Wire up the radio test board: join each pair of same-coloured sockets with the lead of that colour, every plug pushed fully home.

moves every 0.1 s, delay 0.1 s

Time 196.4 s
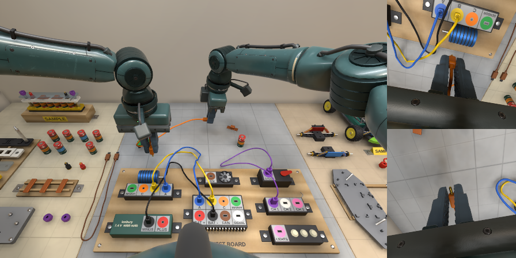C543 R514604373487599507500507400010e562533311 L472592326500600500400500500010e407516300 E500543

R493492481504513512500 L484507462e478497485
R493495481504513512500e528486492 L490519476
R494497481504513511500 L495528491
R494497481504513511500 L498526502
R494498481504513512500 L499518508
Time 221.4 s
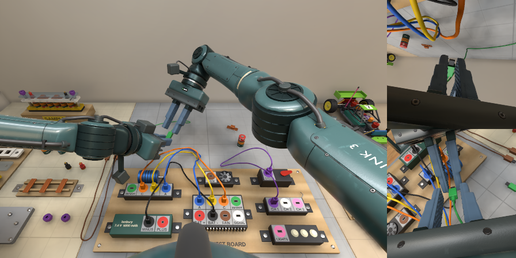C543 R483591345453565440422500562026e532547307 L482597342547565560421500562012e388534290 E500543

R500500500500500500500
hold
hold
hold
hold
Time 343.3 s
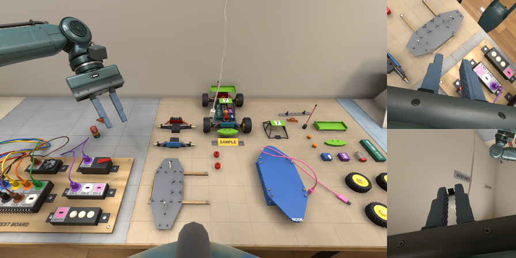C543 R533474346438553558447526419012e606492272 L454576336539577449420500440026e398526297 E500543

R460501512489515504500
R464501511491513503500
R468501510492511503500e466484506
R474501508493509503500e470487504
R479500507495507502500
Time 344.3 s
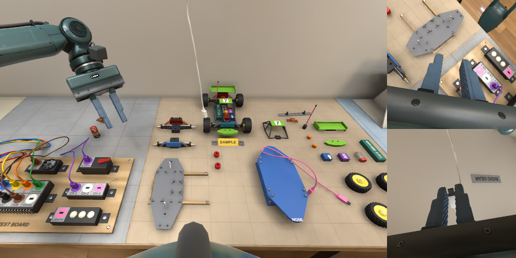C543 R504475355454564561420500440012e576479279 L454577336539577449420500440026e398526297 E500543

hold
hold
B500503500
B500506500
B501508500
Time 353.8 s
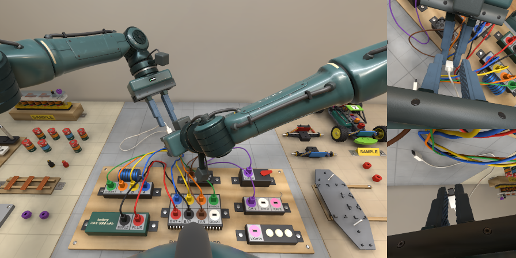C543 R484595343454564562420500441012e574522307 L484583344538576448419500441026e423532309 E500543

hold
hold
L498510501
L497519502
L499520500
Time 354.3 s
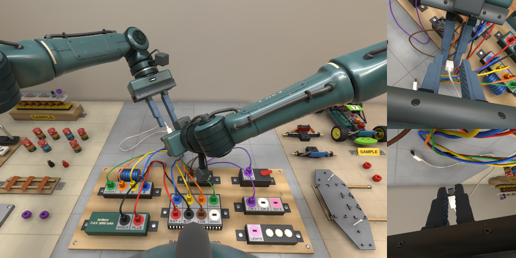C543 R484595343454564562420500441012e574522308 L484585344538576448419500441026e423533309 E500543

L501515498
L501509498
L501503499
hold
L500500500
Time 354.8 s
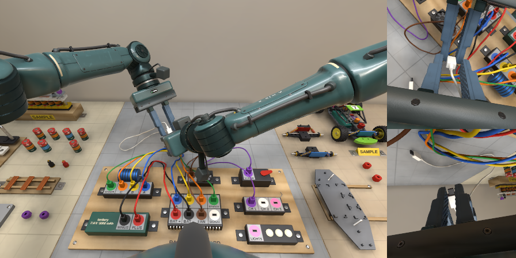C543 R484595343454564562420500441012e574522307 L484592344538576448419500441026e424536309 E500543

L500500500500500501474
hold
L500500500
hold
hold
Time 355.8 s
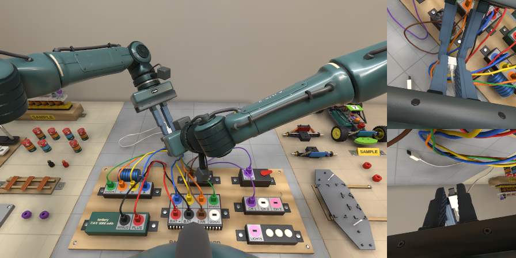C543 R485595343454564562420500441021e574522307 L484592344538577448419499441012e424536310 E500543

hold
hold
R506498496497500498500 L489496505502501500500
R511496493494499495500 L477494508504504501500e493491497
R510498501491498491500 L467496502508507502500
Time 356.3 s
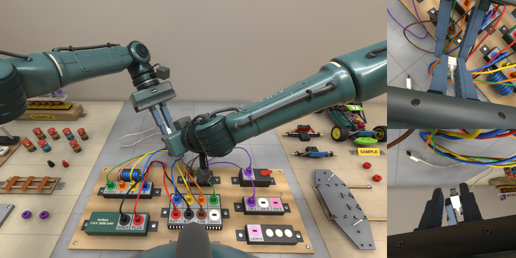C543 R486594342455566560420500440025e575521307 L482591345537577448419500441012e423536309 E500543

R506502511488498489500e482470494 L462500494511510504500
R503502517487498488500e479479496 L458502490512511504500
R502502519487497488496e481492500 L459503489511512504500
R501503519486497488500 L463503489511512504500
R500503518486497489500 L467503490512511504500
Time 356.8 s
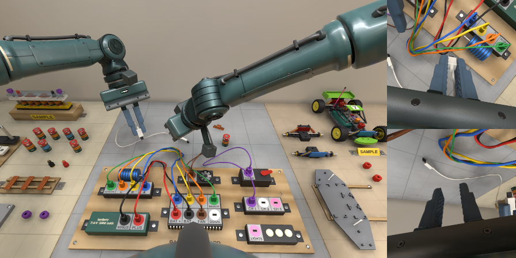C543 R489595348468584543423502437021e567509305 L462591342524588459410505457012e407528303 E500543

R500503517486497489500 L472503491512511504500
R501505517486497488500 L478503493511511504500
R501507517486497488500 L485503495511511504500e486491487
R501511517487497489500 L490503497512511504500
R501518515488497490500 L496503498512511504500
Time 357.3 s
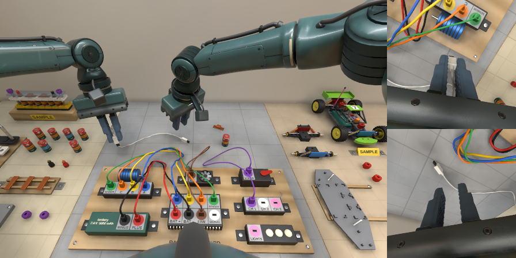C543 R489597358486598517427501432021e555520309 L448593338510597476402505479012e395524294 E500543

R501525513490498491500 L502504500512511504500
R501526508494499493500 L506503502511511504500
R502521504497499496500 L508503502510511503500
R502511502 L507501501507507502500
L503500501
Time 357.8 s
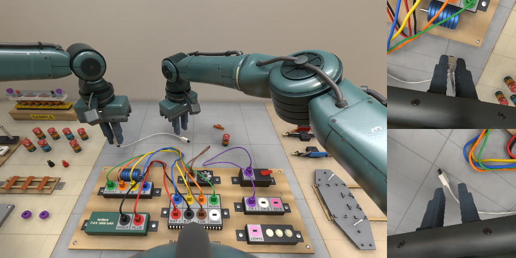C543 R490609364500600500430500429021e538536309 L448594338501600497400501501012e393522291 E500543

hold
hold
hold
hold
hold
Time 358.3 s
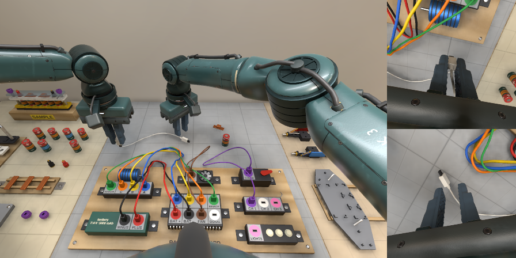C543 R490610364500600500430500429021e538537309 L449594338500600500400500503012e393521291 E500543

hold
hold
hold
hold
hold
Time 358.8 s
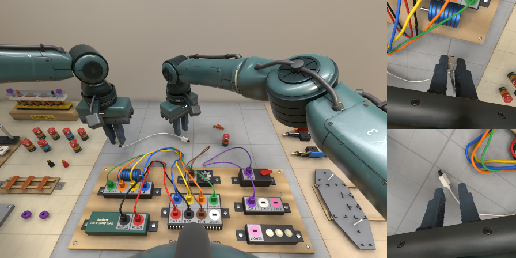C543 R490610364500600500430500429021e538537309 L449594338500600499400500503012e393521291 E500543

hold
hold
hold
hold
hold
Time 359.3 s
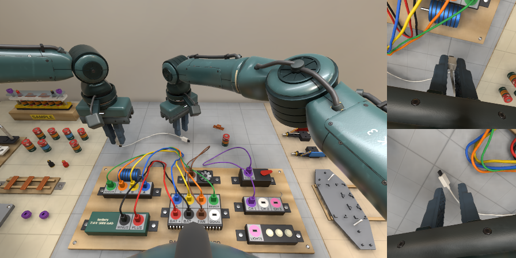C543 R490610364500600500429500429021e538537309 L449594338500600499400500503012e393521291 E500543

hold
R506507500499494500500
R511515500499487500500e507504502
R513520500500486500500
R511521500500488500500
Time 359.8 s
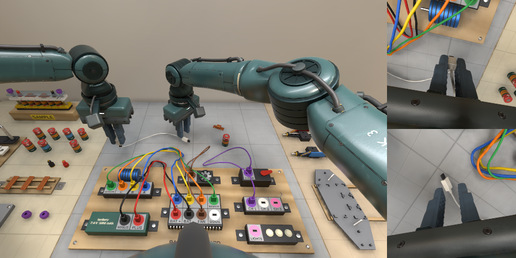C543 R492613364500600500436500423021e540538310 L449595338500600499400500503012e393521292 E500543

R506519500500493500500
R502514500
R500508500
R500503500
R500501500
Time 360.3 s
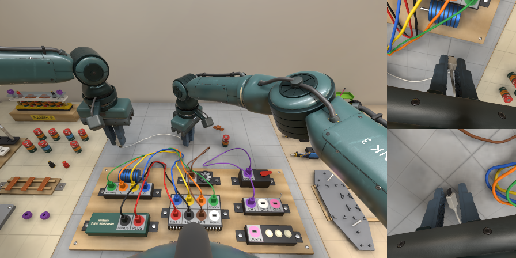C543 R496622364500600500446500416021e542544310 L449596338500600499400500503012e393522292 E500543

hold
R500500500500500500479
hold
hold
hold
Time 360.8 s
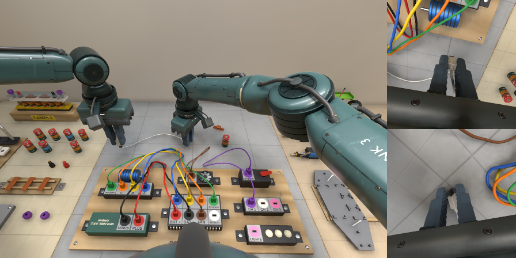C543 R496623364500600500446500416015e542544310 L449595338500600499400500503012e393522292 E500543

hold
hold
R500486500501500500500 L512500492
R502473500502500501500 L525499483
R507467499505503505500e529468504 L535497477
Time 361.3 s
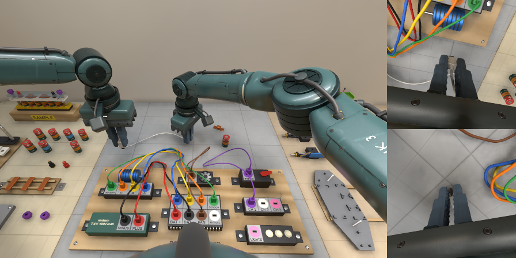C543 R496621364500600500446500416008e543542310 L451596337500600499400500503012e394521292 E500543

R510469498508505509500e542463501 L540497475e520492511
R513476497510506512500 L542497473e522490512
R514484496511506513500 L543497473e524491513
R514489495511506512500 L542498473e528493514
R514490496511506512500 L542498473e531493514
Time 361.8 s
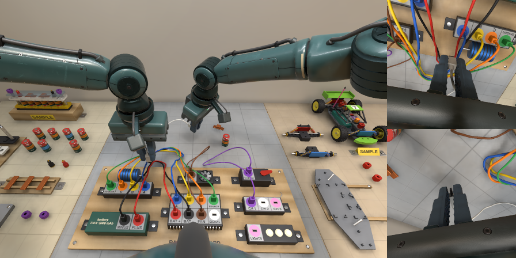C543 R502604362482596520437504422008e564524310 L474593322499600500400499503012e404517298 E500543

R514491495510506512500e537490489 L542497473e533493513
R515492495510506512500e538498489 L542497473e535494511
R515492496511506512500e538503488 L542498472e537494510
R515491496511507512500e538509487 L541498471e538495508
R514491496511507513500 L539499469e539496506
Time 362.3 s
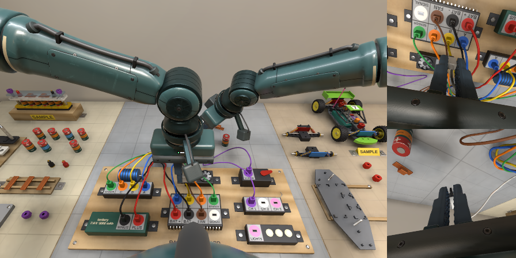C543 R510599360465584542428504431008e585520304 L497592306499600500400499503012e424513305 E500543

R515492496511506513500 L536503469499500499500e539498504
R515492496511506512500 L527515478
R513492497510506510500 L517526489
R508495499506503506500 L507526501
R502498500503501502500 L502520508
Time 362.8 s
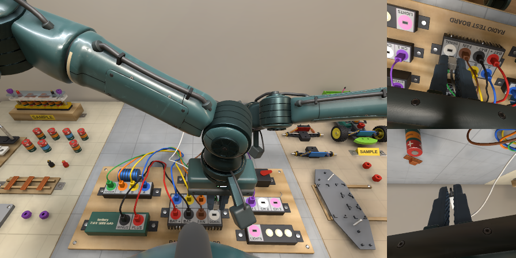C543 R517595357455565561420500440008e604530295 L512600295500600499400500503012e442515308 E500543

L499510507
L499503502
L500500500
hold
L500501501
L500506500
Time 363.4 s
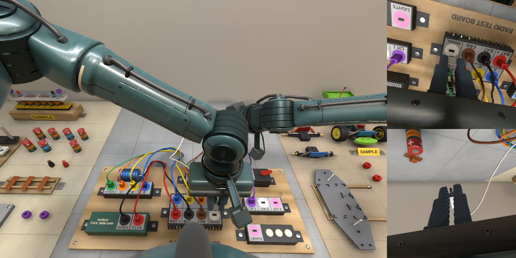C543 R517595357455564562420500441008e605532294 L512604297500600499400500503012e443518309 E500543

L500511499
L501513500
L501513500
L500511500
L500508500
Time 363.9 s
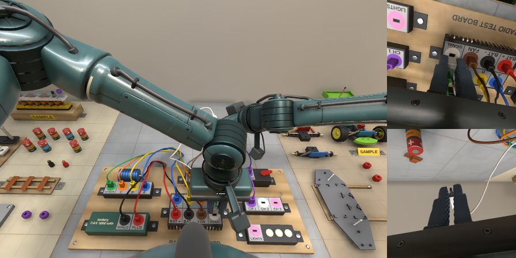C543 R517595357455564562420500441008e605532294 L512609297500600499400500503012e445521310 E500543

L500507501
hold
hold
L500500501
L500495501
L500494501
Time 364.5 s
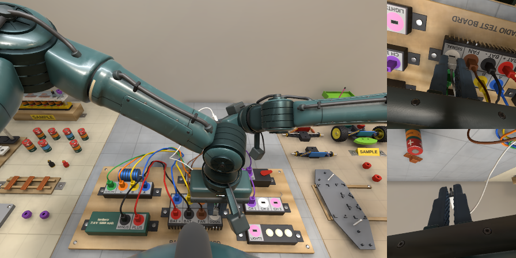C543 R517595357455564562420500441008e605532294 L512610297500600499400500503012e445522310 E500543

R500499500 L500496500
hold
hold
L499504499
L499508498e503500500
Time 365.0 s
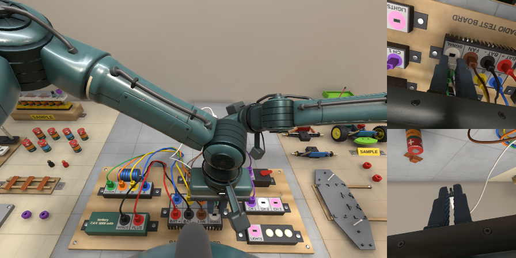C543 R517595357455564562420500441008e605532294 L512608297500600499400500503012e444521310 E500543

L499509499
L500507500
hold
hold
L500507500
L500510500
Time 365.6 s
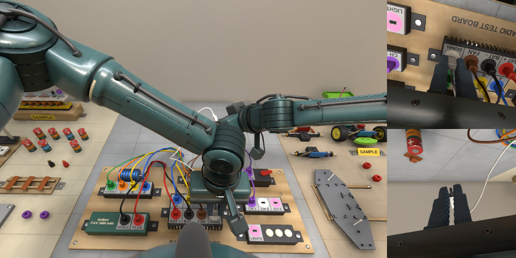C543 R518595357455564562420500441008e605532294 L512610297500600499400500503012e445521310 E500543

L500512500
L500512500
hold
hold
L499505500
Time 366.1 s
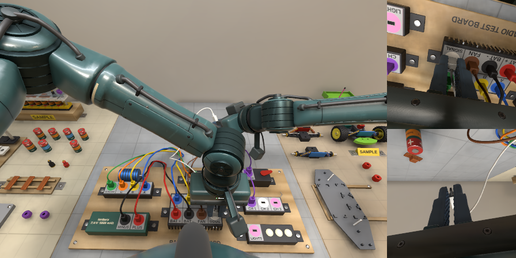C543 R518595357455564562420500441008e605532294 L512612297500600500400500503012e446522310 E500543

L499500500
L499499500
hold
hold
hold
L500499500500500501510
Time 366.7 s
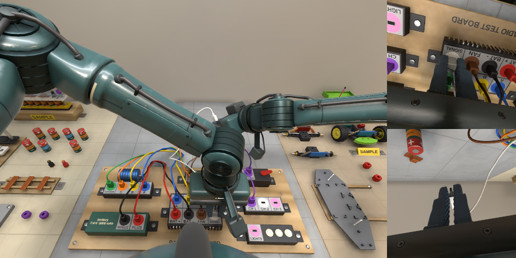C543 R517595357455564562420500441008e605532294 L512612296500600499400500503012e445522310 E500543

L500499500500500501508
L500499500500500500500
hold
R502500499 L500498500
R512500493 L500485500
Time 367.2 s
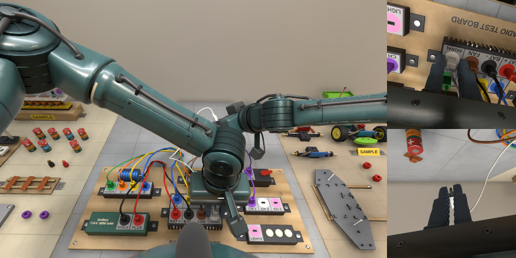C543 R518595357455564562420500441008e605532294 L512611296500600499400500503020e446522310 E500543

R523500485 L500471501499499500500
R532500479 L498462503495495498500
R538500475e531497465 L494459507491492497500
R540501472 L487466518489490497500
R534501472 L481476528488488496506
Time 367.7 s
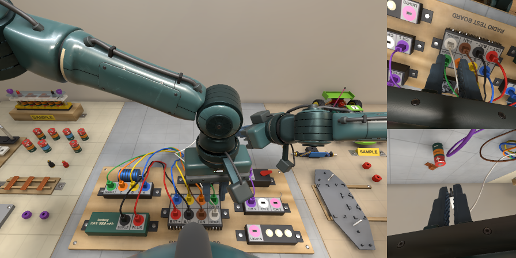C543 R533595347455564562420500441008e617532282 L510594299503599490400503494020e438517308 E500543

R507501476 L477483535487487496500
R478500482 L476485538486488496500
R460501490 L475485539486488496500e477510496
R453500497e471503541 L475485538487488496500e484509497
R450500501e464502543 L475484539488487496500e489509499
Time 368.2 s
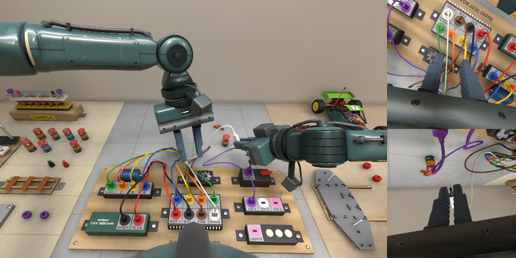C543 R527595337455564562420500441008e621535277 L498584319516593468405506470026e421522307 E500543

R451500501e461503540 L476484539487487496500e496509501
R451500501e460505536 L476485538487488496500
R452500501e458505532 L478488535488488496500
R453499500e456504528 L486500526488489497500
R457500500e461505522 L495513514490490497500
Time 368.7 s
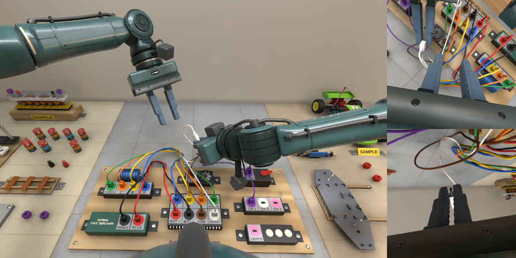C543 R503595338455564562419500441008e599537299 L486576338531583453414503449026e418527307 E500543

R467500501e469504515 L502519501494494499500
R477500500e479503510 L505518494498498500500
R488498500e490501505 L505510494500499500500
Re497500501
R500501500 L500501500500500500500
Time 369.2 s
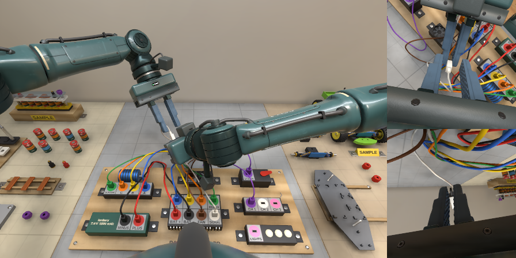C543 R487595338455565562419500441008e584539307 L487584339538577448420500440026e419533308 E500543

hold
L500501500
L499510501
L497519502
L499520501
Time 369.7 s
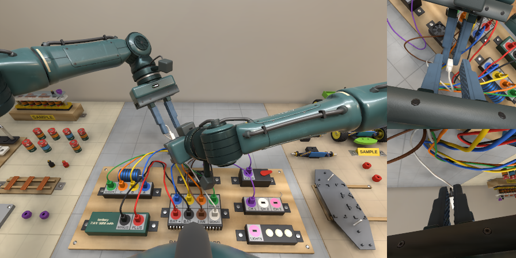C543 R487595338455564562420500441008e583538307 L486586340538577448420500441026e419534308 E500543

L501516498
L502509498
L501504499
hold
hold
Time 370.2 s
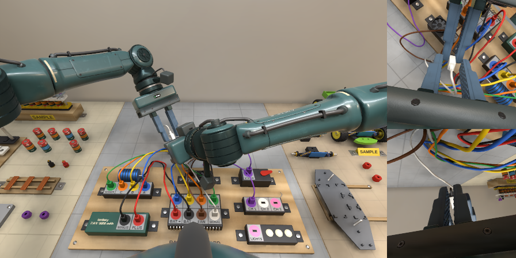C543 R487595338455564562420500441008e583538307 L487592339538576448420500441026e420538308 E500543

L500500500500500500474
hold
hold
hold
hold
hold
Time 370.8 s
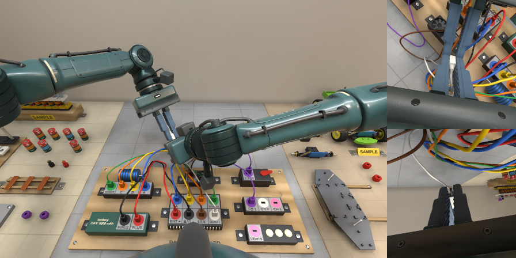C543 R487595338455564562420500441008e583538307 L487592339538576448420500441008e420538308 E500543

hold
hold
R500500500500500500513
hold
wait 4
R512497492499501500500
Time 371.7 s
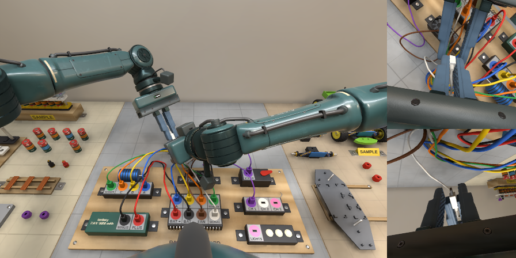C543 R487595338455564562420500441021e584538307 L487592339538576448420500441008e420538308 E500543

R527494486497503500500e524490490
R541495489493505499500
R550499494490507498500 L500499500501501500500
R554501498489508498500 L502496501503508501500
R556502500488508498500e540486469 L505493501505517501500
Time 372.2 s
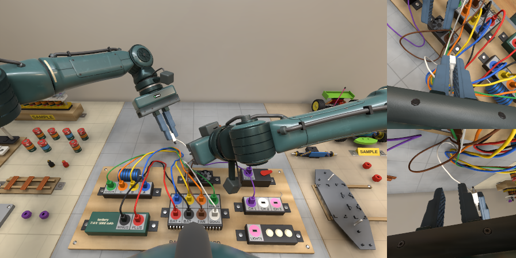C543 R500593334459569559416497445021e597534300 L487592339538577448419500441008e420538308 E500543

R556502500488508498500 L516495493508527501500
R556501501488509497500 L526499484511534501500e533489505
R555502500487509497500 L531500479512536501500e535486504
R555501500488508497500 L531500478512536501500e534487502
R555502501488508497500 L533501478512537500500e534490500
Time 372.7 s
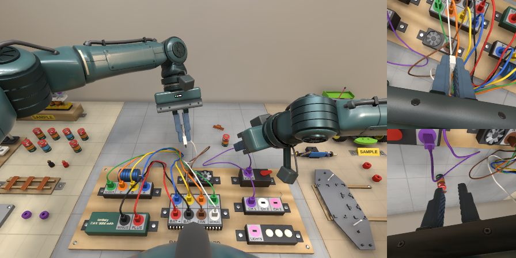C543 R534594333471584546408489463021e617528281 L497590334509586450401505490008e435533311 E500543

R555501500488509498500 L534501478512537498500e533490499
R555501500487509498500 L535502479512536497500e531490497
R553501500487509497500 L536502479511536496500e531492496
R548501499486510497500 L538502479510536494500e530494495
R540501498486510497500 L539502479509536492500e526497495
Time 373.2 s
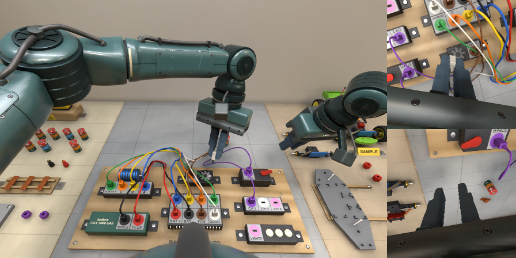C543 R564594333481594529403486481021e627529265 L515591321484595474419502558008e453528310 E500543

R529501498485511496500 L540501476507537491500e524498494
R517500498485511496500 L539501475506536490500e521498494
R509500498485511497500 L537503474505536489500e517501495
R504500497485511497500 L535506474504534489500e515505496
R498500497485511497500 L525519481502525492500e510512498
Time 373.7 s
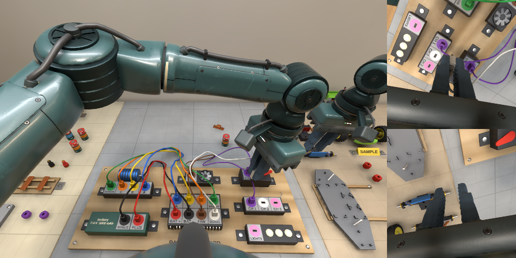C543 R578594332489599504401489505021e625527268 L537592308491600497476501597008e466527307 E500543

R495500497485511497500 L515531491501515495500e508516499
R493499497485511497500 L506530501500507497500
R492499497486510497500 L501521508500502499500
R494499498491506498500 L500510507
L500503503
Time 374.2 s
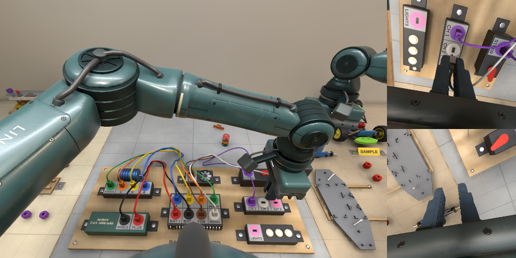C543 R576594330492597478404499527021e617525280 L544605304500600500503500600008e470534306 E500543

hold
hold
L499505499
L499511498
L500513498
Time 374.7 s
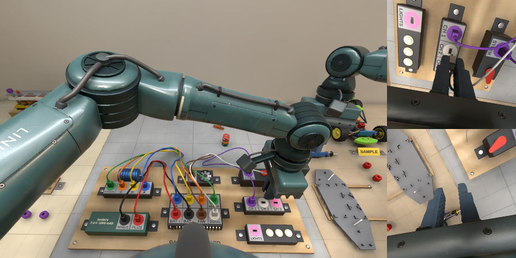C543 R575594330493597475404500529021e617525281 L544606305500600500503500600008e470535306 E500543

L500512499
L500511500
L500509500
hold
L499504500
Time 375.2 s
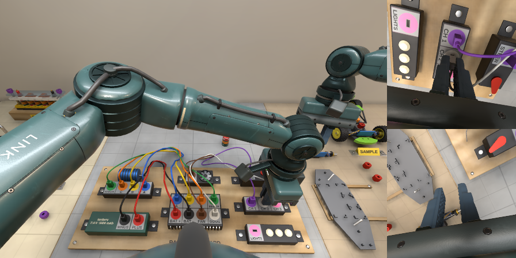C543 R575594330493597475404500529021e617525281 L544612304500600500503500600008e471538306 E500543

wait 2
L499506500
L499509500
L499511500
L499510500
L499509500
